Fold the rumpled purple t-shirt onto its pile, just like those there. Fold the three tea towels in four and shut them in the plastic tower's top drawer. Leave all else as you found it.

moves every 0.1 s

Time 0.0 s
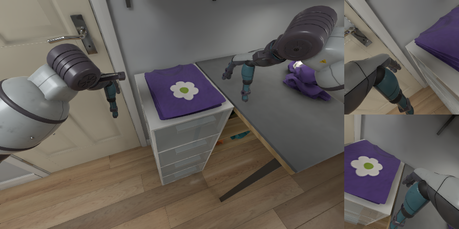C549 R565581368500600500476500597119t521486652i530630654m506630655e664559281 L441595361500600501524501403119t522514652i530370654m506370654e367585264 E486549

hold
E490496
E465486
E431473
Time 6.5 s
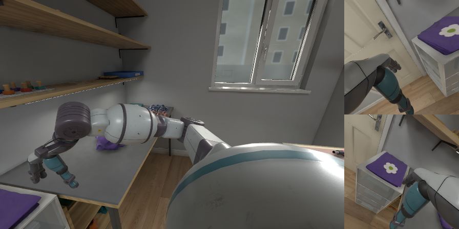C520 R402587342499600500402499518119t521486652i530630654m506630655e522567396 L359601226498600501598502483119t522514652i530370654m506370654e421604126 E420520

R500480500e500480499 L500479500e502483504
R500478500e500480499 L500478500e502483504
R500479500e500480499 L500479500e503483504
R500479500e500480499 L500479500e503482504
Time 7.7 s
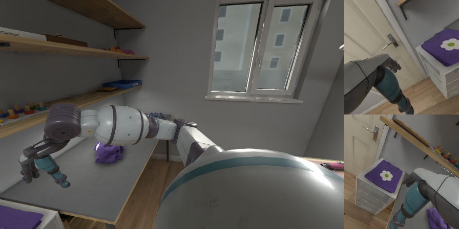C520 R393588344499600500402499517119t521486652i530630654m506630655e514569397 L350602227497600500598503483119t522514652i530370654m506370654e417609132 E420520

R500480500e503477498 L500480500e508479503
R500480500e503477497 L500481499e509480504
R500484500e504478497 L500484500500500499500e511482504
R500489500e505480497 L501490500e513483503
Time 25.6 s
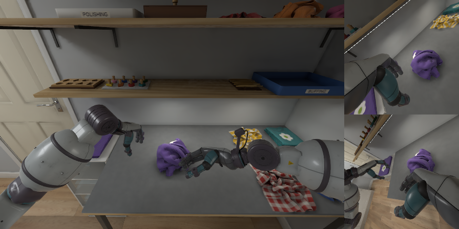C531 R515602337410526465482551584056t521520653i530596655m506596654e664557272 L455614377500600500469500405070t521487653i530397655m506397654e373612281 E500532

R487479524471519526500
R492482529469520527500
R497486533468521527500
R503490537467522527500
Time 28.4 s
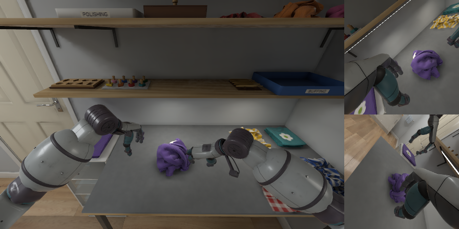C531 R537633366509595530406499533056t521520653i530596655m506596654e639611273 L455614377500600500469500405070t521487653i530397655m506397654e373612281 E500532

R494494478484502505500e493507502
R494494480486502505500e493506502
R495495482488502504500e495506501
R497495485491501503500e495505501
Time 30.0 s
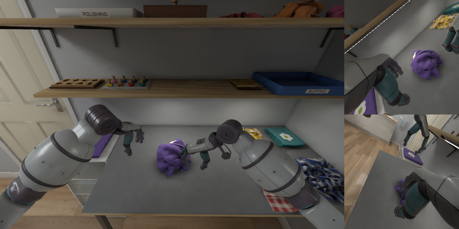C531 R529635367500600499407500536056t521520653i530596655m506596654e626617283 L455615377500600500469500405070t521487653i530397655m506397654e373612281 E500532

R488515538
R489517535
R490520532
R493523527501501500500
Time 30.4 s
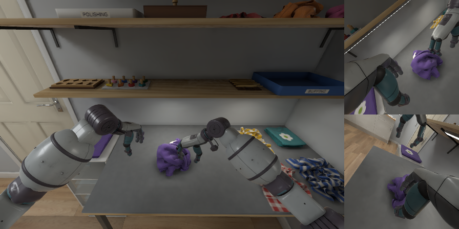C531 R524642382500600499407500536056t521520653i530596655m506596654e616619292 L455614377500600501469500405070t521487653i530397655m506397654e373612281 E500532

R495526521
R496528515
R498528510
R499518505
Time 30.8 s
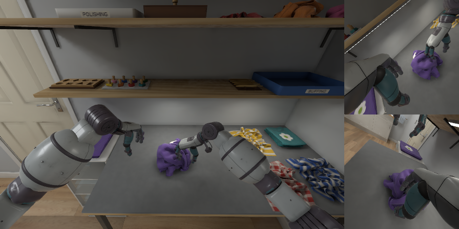C531 R522654389500600499407500537056t521520653i530596655m506596654e610621293 L455614377500600500469500405070t521487653i530397655m506397654e373612281 E500532

R500507502
hold
hold
hold
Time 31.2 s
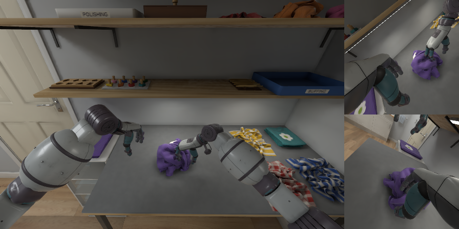C531 R522655390500600500407500537056t521520653i530596655m506596654e610622293 L455614377500600501469500405070t521487653i530397655m506397654e373612281 E500532

R499511499
R499522499
R499528498
R499525499
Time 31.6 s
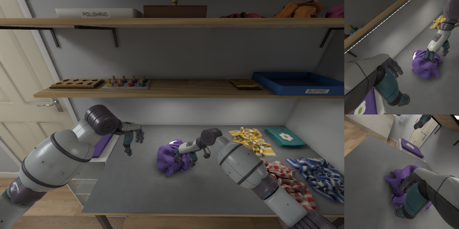C531 R522663389500600500407500537056t521520653i530596655m506596654e609624291 L455615377500600500469500405070t521487653i530397655m506397654e373612281 E500532

R499520499
R499515499
R500513499i500501500
R500515499
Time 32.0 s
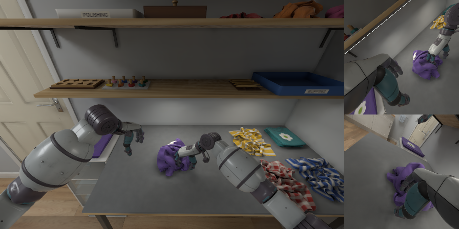C531 R521668390499600501407499537055t521520653i530595655m506594653e608626290 L455614378500600501469501405070t521487653i530397655m506397654e373612281 E500532

R501514500m500503502
R501513499m500504503
R501513499i500503500
Rm500505504
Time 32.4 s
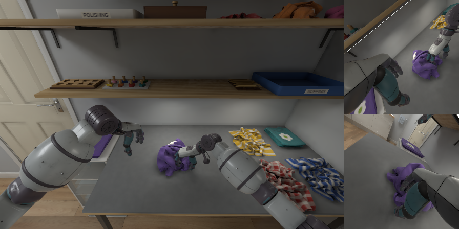C531 R521669390498600502407497537054t521520653i530595654m506593652e608626289 L455615378500600501469500405070t521487653i530397655m506397654e373612281 E500532

Ri500504500m500506504
Rt500502500i500499501m500502503
Rt500505500i500496501m500498502
Rm500497501
Rt500504500i500495500m500497502
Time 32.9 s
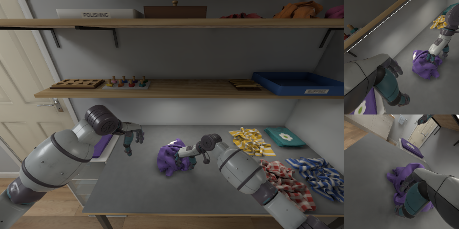C531 R521668390497600503407497537048t522524653i530592655m506591653e608627289 L455615377500600501469501405070t521487653i530397655m506397654e373612281 E500532

Rt500504500i500494500m500503502
Rt500504500i500494500
Rt500504500i500494500
Rt500504500i500499499
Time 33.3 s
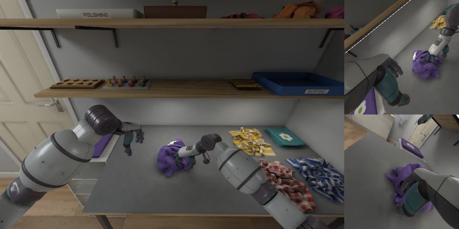C531 R521668390497600503407497537041t522528653i530589655m505591652e608627289 L455615377500600501469501405070t521487653i530397655m506397654e373612281 E500532

Rt500504500i500499499
Rt500504500
Rt500504500i501500500
hold
Rt499503500
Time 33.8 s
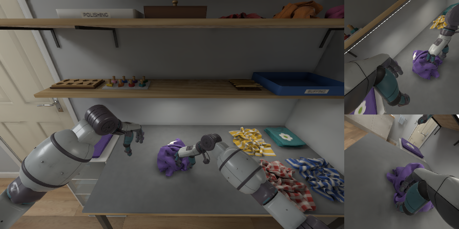C531 R521668390498600503407497537037t522534653i530591654m506592652e608626289 L455614377500600501469501405070t521487653i530397655m506397654e373612281 E500532

Rt499503500i499500500
hold
Rt500503500
Rt500503500
Rt500503500
Rt500503500i501500500
Rt500503500
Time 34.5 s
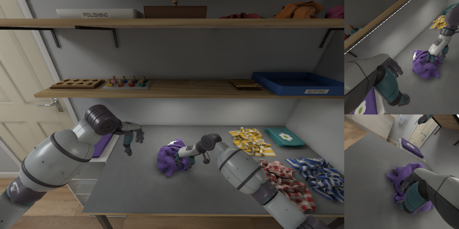C531 R521668390498600502407497537032t521539653i530592654m505592652e608626289 L455614377500600501469501405070t521487653i530397655m506397654e373612282 E500532

Rt500503500
Rt500503500
Rt500503500i500501500m500503502
Rt500504500
hold
Rt500504499
Rt500504499i500501500m500503502
Rt500504500
Rt500502500
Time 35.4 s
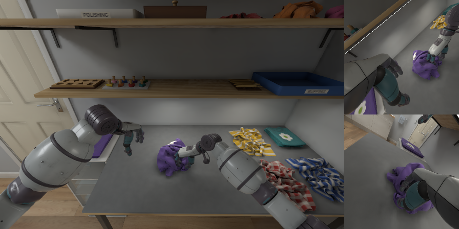C531 R521668390498600502407497537026t522546653i530593654m506593652e608626289 L455614377500600501469501405070t521487653i530397655m506397654e373612282 E500532

Rt500503500
Rt500504500i500501501
hold
Rt500504499
Rt500505499
hold
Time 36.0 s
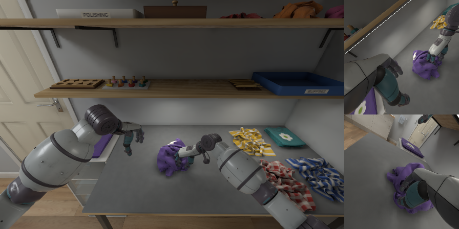C531 R521668390498600502407497537022t522551653i530593655m506593652e608626289 L455614377500600501469501405070t521487653i530397655m506397654e373612282 E500532

hold
Rt499504500
Rt500509497i500494499m500500502
Rt502523490i500484497m500495500
Rt505534482i500476494m501490499
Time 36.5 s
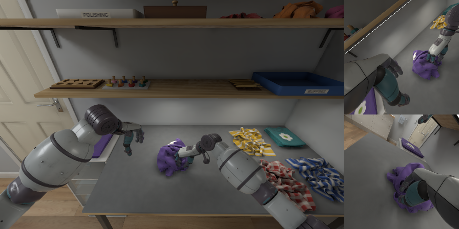C531 R521668390498600502407497537012t522559651i530589654m505592652e608626289 L455614377500600501469501405070t521487653i530397655m506397654e373612282 E500532

Rt504530484i500478494m501490499
Ri499481495
Rt503523488
Rt503523487
Ri500480494
R502511499m500491499
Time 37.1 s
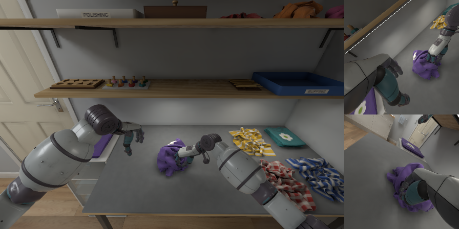C531 R521668390498600502407497537002t523566649i530587654m506590652e608626289 L455614377500600501469501405070t521487653i530397655m506397654e373612281 E500532

R502508499
R502505499
R503502499
R502499499
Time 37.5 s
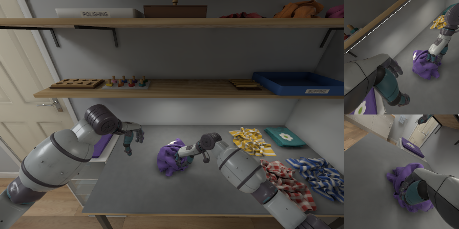C531 R521667389499600501407498537001t523566649i530586654m506589652e609626289 L455614377500600501469501405070t521487653i530397655m506397654e373612281 E500532

R502496499i499479494
R501495500
R501494500t503523487
R500491499
